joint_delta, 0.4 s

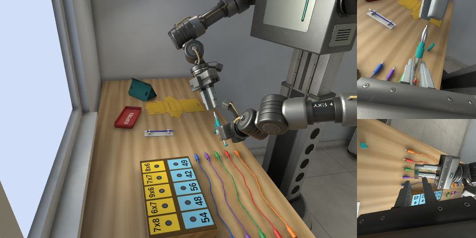R joints 55 18 -66 100 -71 -14 141, 444 30 930, -8 60 -80, -21 77 60, 26. L joints 49 40 -80 94 -42 13 -137, 436 94 853, -10 -80 -59, -99 3 13, 13. Torso joints 818. Base. Camera 935 707 1323, -41 -78 -48, -89 45 3

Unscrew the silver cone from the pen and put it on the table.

R489484484475520488479500 L500500500500500501500487 B500500500
